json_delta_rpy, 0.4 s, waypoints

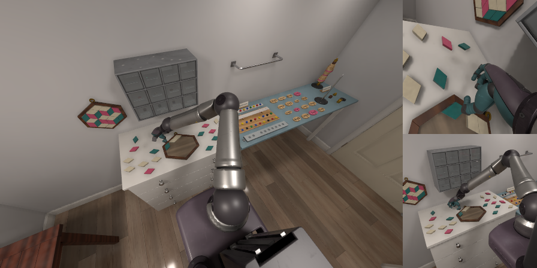R 628 149 48, 0 0 -100, 82 57 0, 28, tips 16 17 107, 16 76 108, 6 44 74, -10 40 66, -22 39 59. Base. Camera 12 122 796, 57 -26 -78, -42 -91 0

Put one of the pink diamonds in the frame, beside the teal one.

{"arm": {"position": {"x": 29.2, "y": 160.3, "z": -17.5}, "rotation": {"roll": -0.2, "pitch": -0.1, "yaw": 7.1}, "thumb": {"thumb_x": -0.1, "thumb_y": 0.0, "thumb_z": 0.0}, "index": {"index_x": 0.0, "index_y": 0.1, "index_z": 0.0}, "middle": {"middle_x": 0.0, "middle_y": -0.2, "middle_z": -0.4}, "ring": {"ring_x": 0.0, "ring_y": 0.1, "ring_z": 0.0}, "little": {"little_x": 0.9, "little_y": -0.5, "little_z": 0.0}}, "base": {"forward": 0.0, "left": 0.1, "turn_left": 0.0}}
